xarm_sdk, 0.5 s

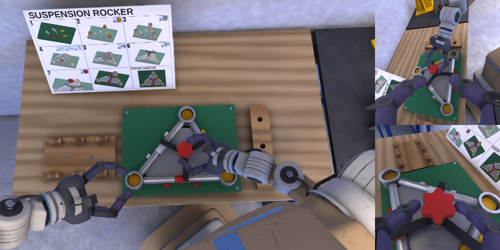R 329 -151 133, 71 41 -57, 50 -87 1, 47, tips 0 -32 146, 0 32 147. L 315 32 383, -15 -76 -63, -89 39 -26, 32, tips 0 25 146, 0 -24 147. Base. Camera 152 -15 1159, 22 -17 -96, -62 -78 0
right.set_servo_cartesian([329.2, -150.9, 133.0, 179.3, -55.0, 30.6])
right.set_gripper_position(319)
right.move_thumb(0.0, -32.1, 145.9)
right.move_index(0.0, 31.7, 146.6)
left.set_servo_cartesian([315.3, 32.2, 382.8, -157.9, -46.8, -130.0])
left.set_gripper_position(215)
left.move_thumb(0.0, 24.7, 146.1)
left.move_index(0.0, -23.8, 146.7)
base.move(0.0, 0.0, 0.0)

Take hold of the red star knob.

right.set_servo_cartesian([330.5, -150.0, 133.0, 180.1, -44.4, 30.0])
right.set_gripper_position(420)
right.move_thumb(0.0, -39.8, 145.9)
right.move_index(0.0, 38.7, 146.6)
left.set_servo_cartesian([315.5, 32.4, 382.8, -157.9, -46.8, -130.0])
left.set_gripper_position(217)
left.move_thumb(0.0, 24.8, 146.3)
left.move_index(0.0, -24.4, 146.7)
